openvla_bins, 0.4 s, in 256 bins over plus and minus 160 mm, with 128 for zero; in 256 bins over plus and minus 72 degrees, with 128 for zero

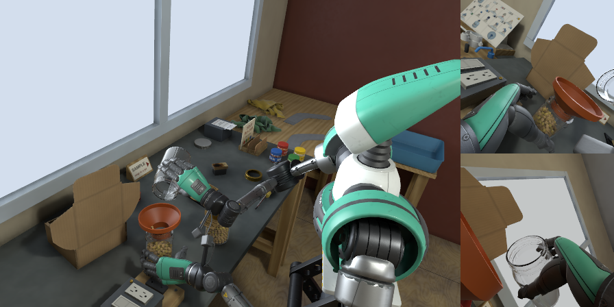R -185 75 1117, -67 -18 72, -41 -72 -56, 85, tips 22 -5 125, 21 96 125, 4 94 126, -13 92 121, -27 90 109. L -190 285 1042, -31 -14 94, 95 -6 30, 96, tips 15 12 123, 21 -106 124, 4 -106 125, -13 -107 122, -28 -104 102. Base. Camera 862, 11 -87 -49

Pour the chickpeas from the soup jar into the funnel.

129 132 137 84 120 133 186 128 128 128 128 128 128 128 128 128 128 128 128 128 128 128 128 128 128 128 128 128 255 128 128 128 128 128 128 128 128 128 128 128 128 128 128 128 128 128 128
